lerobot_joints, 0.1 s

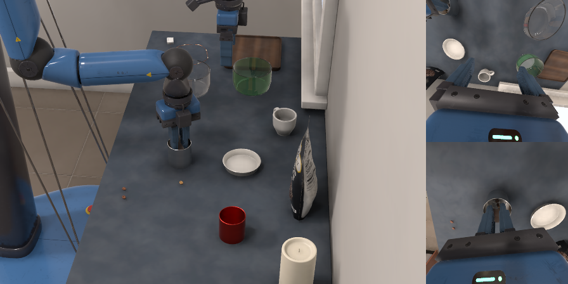R joints -7 0 93 0 -93 69, 431 -170 821, 0 0 -100, 88 48 0, 15. L joints -24 25 87 0 -112 24, 533 17 977, 0 0 -100, 0 100 0, 94. Torso joints 766. Camera 650 -1522 1882, -8 79 -61, 100 10 0
{"right_j1.pos": -7.4, "right_j2.pos": -0.2, "right_j3.pos": 92.9, "right_j4.pos": 0.0, "right_j5.pos": -92.9, "right_j6.pos": 68.6, "right_grip.pos": 16, "left_j1.pos": -23.6, "left_j2.pos": 24.9, "left_j3.pos": 87.1, "left_j4.pos": 0.0, "left_j5.pos": -112.0, "left_j6.pos": 23.7, "left_grip.pos": 100, "t1.pos": 765.6}

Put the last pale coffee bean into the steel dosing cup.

{"right_j1.pos": -4.5, "right_j2.pos": -0.1, "right_j3.pos": 97.1, "right_j4.pos": 0.0, "right_j5.pos": -97.1, "right_j6.pos": 65.0, "right_grip.pos": 16, "left_j1.pos": -23.7, "left_j2.pos": 24.9, "left_j3.pos": 87.1, "left_j4.pos": 0.0, "left_j5.pos": -112.0, "left_j6.pos": 23.7, "left_grip.pos": 100, "t1.pos": 765.6}
